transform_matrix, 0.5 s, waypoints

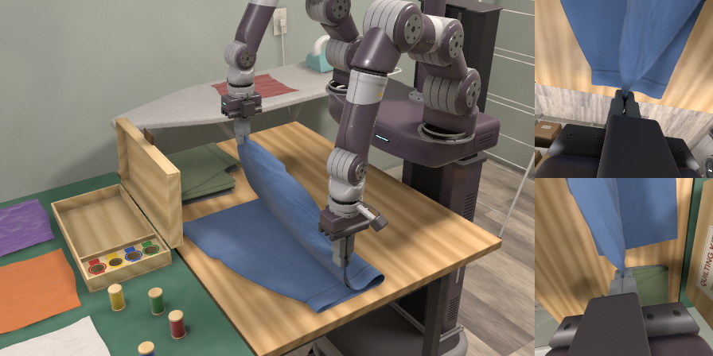R 421 -171 1012, 5 0 -100, 100 -1 5, 4. L 421 267 897, 3 0 -100, -100 0 -3, 8. Base. Camera 1006 1015 1615, -42 -77 -48, -86 50 -4
right matrix: 0.007 0.999 0.046 0.421 1.000 -0.007 0.000 -0.171 0.000 0.046 -0.999 1.012; gripper: 0.004
left matrix: -0.003 -1.000 0.027 0.421 -1.000 0.003 -0.004 0.267 0.004 -0.027 -1.000 0.897; gripper: 0.008
base: 0.000 0.000 0.000

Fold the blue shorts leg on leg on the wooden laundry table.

right matrix: 0.005 0.999 0.040 0.449 1.000 -0.005 0.009 -0.171 0.009 0.040 -0.999 1.000; gripper: 0.005
left matrix: -0.007 -1.000 0.026 0.427 -1.000 0.007 -0.002 0.267 0.002 -0.026 -1.000 0.891; gripper: 0.004
